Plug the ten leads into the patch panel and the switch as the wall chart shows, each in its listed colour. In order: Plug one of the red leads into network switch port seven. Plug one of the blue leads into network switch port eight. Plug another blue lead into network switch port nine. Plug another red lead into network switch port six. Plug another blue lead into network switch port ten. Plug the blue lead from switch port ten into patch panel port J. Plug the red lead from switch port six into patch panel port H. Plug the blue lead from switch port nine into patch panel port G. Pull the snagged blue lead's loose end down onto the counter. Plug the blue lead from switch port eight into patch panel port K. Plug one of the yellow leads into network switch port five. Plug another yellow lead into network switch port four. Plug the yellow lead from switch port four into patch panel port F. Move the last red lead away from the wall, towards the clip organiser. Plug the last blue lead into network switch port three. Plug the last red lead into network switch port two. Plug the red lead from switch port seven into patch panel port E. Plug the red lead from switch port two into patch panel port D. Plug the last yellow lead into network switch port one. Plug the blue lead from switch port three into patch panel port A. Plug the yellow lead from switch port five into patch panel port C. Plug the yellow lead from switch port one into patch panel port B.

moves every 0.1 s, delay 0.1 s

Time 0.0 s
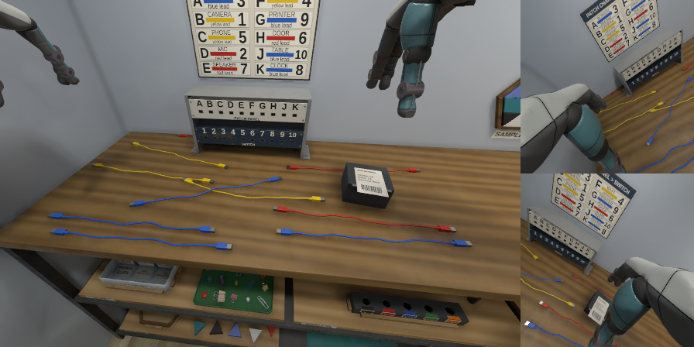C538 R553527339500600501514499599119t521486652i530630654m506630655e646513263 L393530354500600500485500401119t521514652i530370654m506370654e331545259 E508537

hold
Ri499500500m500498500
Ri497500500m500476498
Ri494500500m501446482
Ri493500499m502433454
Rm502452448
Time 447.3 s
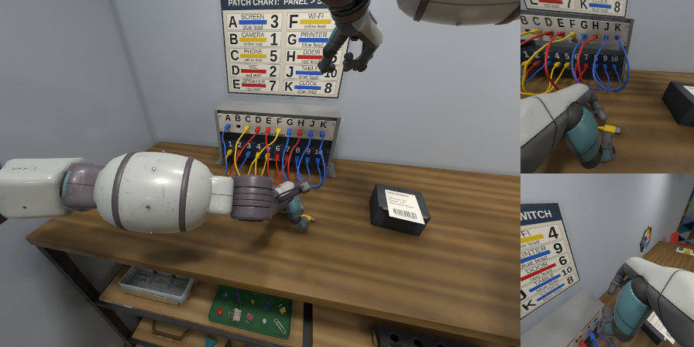C535 R548522397486584553596500526014t524534633i526583635m509554593e621490295 L528615359554584501502500400014t524466633i526418635m509446592e389548307 E495534

L500509501
hold
hold
hold
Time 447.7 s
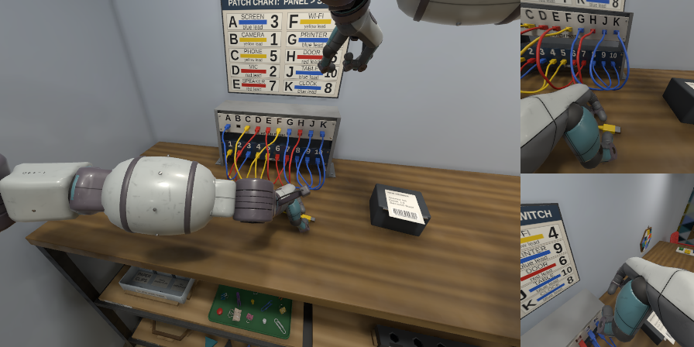C535 R548522397486584553596500526014t524534633i526583635m509554593e621490295 L529618360555584501501500400014t525466633i526418635m509446592e389550308 E495534

hold
Lt499497501i500504500
Lt499495500i500505500
Li501505500
Li501505500
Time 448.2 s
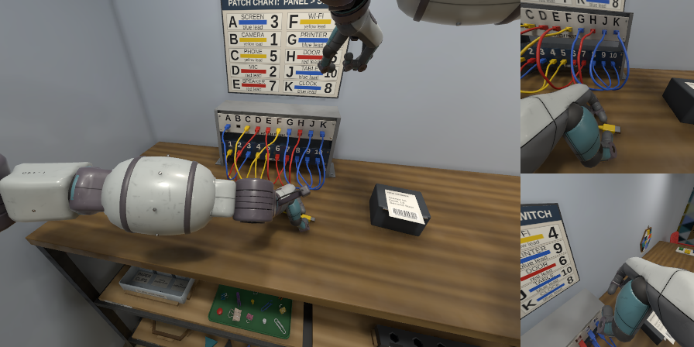C535 R548522397486584553596500526014t524534633i526583635m509554593e621490295 L529618360555584501501500400009t525463633i526422635m509446592e389550308 E495534

Lt500498500i501505500
Li500505500
Lt499498500i500505500
Lt499500500i500502499
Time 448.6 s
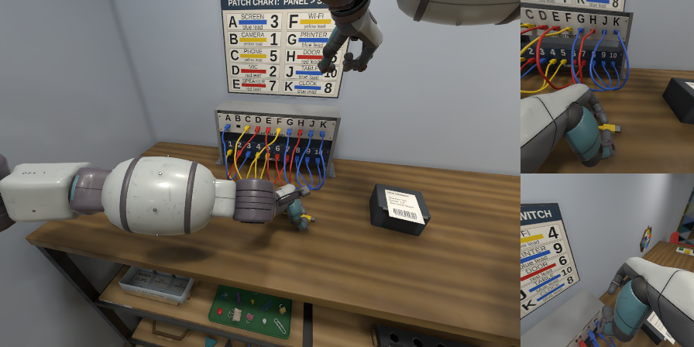C535 R548522397486584553596500526014t524534633i526583635m509554593e621490295 L529618360555584501501500400004t525461633i527427636m509446592e389550308 E495534

Lt500495498i501505497m500500498
Lt500491497i502509496m500501496
Lt501490496i502509495
Lm500500496
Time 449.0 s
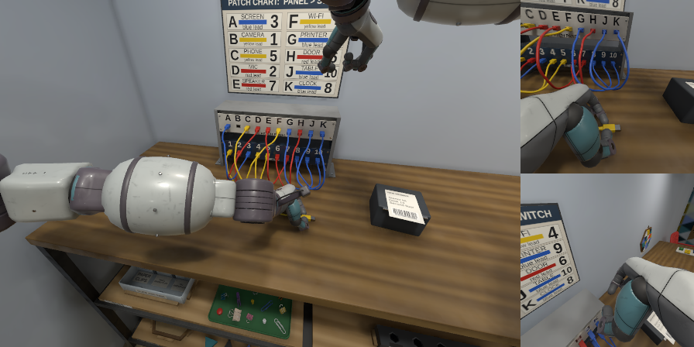C535 R548522397486584553596500526014t524534633i526583635m509554593e621490295 L529618360555584501501500400002t525460633i527430635m509446590e389550307 E495534

L498499496t500490497i501509496m500500496
L495495489m500500496
L488488480500499500500t499492497i501508496m500500496e485491492
L481482473499496500500t500495498i501506497m500500496e480488489
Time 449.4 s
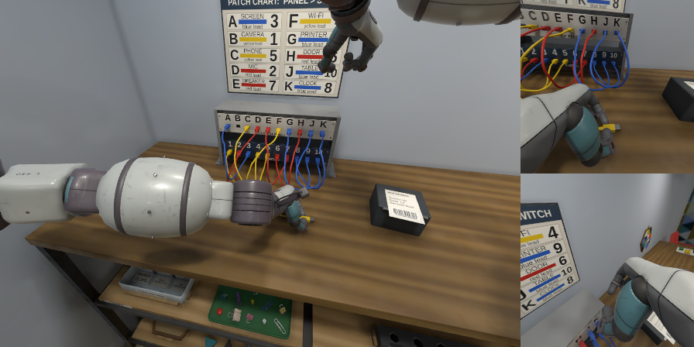C535 R548523397486584553596500526014t524534633i526583635m509554593e621490295 L528617357555584501501500400001t525459633i527429635m509446585e388550306 E495534

L473479473499490500500i501506498m500500496e479490487
L469481478499485500500t500494498i501507497e480495487
L468482484500482500500t500493497m500499498e484495489
L469485487499481501500t501492497i502509496
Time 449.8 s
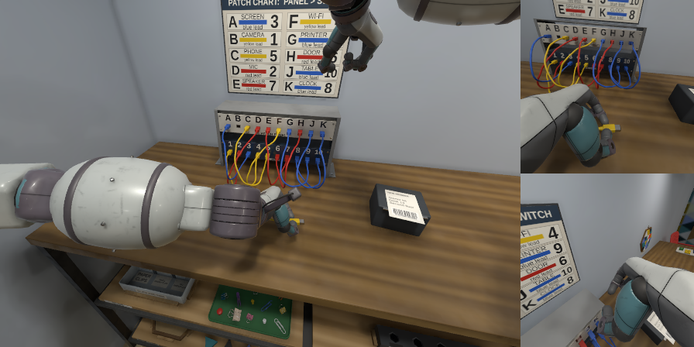C535 R548522397486584553596500526014t524534633i526583635m509554593e621490295 L517609348554583509517500401001t525459633i527429636m509446580e380547302 E495534

L470486489499481501500t501491496i502509495m500498498
L469486491499480501500t501490496i502510495
L469484493500480501500
L470483496500480501500e497490499
